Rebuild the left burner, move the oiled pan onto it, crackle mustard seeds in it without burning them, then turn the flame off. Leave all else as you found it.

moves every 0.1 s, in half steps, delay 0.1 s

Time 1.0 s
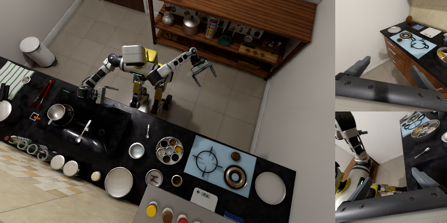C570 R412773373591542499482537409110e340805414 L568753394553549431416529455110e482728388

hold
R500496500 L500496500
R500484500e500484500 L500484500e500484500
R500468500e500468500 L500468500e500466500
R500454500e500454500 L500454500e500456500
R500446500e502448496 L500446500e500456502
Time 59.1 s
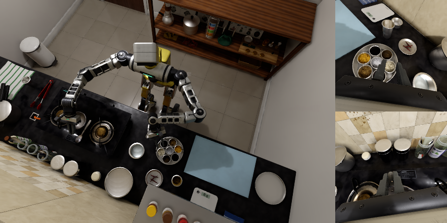C570 R346774310486570430402500519014e353766415 L489788291519571432404500472028e549757337

R587498465500492500500
R587500467500492500500
R587500467500490500500
R587500465500490500500
R583504467500492500500
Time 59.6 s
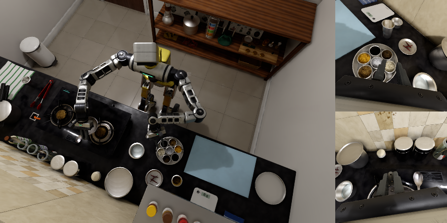C570 R369774301492570429401500511014e359765406 L489788291519571432404500472028e549757337

R557520478
R530536489500496500500
R510530496
R502512500
hold
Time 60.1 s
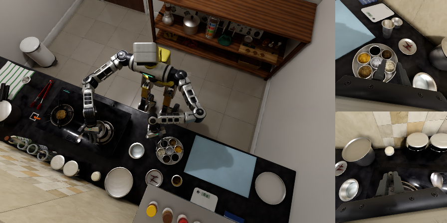C570 R380780297495570429400500508014e363767400 L489788291519571432404500472028e549757337

hold
R498512500
R498522500500502500500
R500526500
R500520500
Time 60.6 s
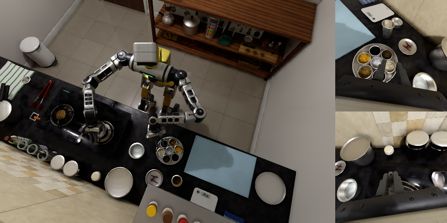C570 R380782297494570429400500508014e363768401 L489788291519571432404500472028e549757337

R500516500
R500510500
R500506500
hold
hold
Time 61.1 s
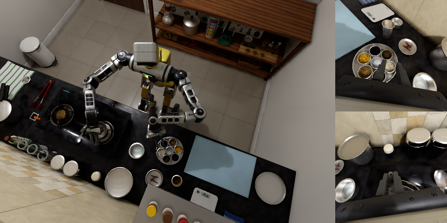C570 R380785297494570429400500509014e363770401 L489788292519571432404500472028e549757337

R498502500500500500522
hold
hold
hold
R502490500
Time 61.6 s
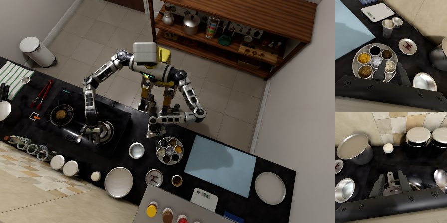C570 R380786297494570429400500509036e363770401 L489788291519571432404500472028e549757337

R502472500
R502452512
R503442532
R502444544
R502452544
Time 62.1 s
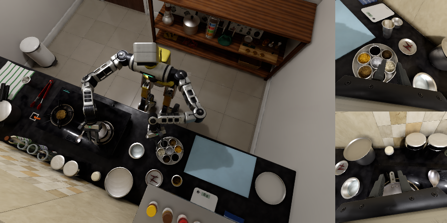C570 R380776301494570429400500509036e362766402 L489788291519571432404500472028e549757337

R503470532
R503488516
hold
hold
B499500499
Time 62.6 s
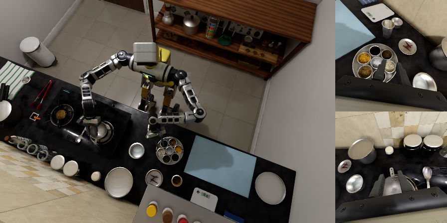C570 R381770307494570429400500509036e359764405 L489788291519571432404500472028e549757337

B492500491
B478500477
R498496504 L498498504 B463501460
R498494508 B451502446
L498498502 B444503438
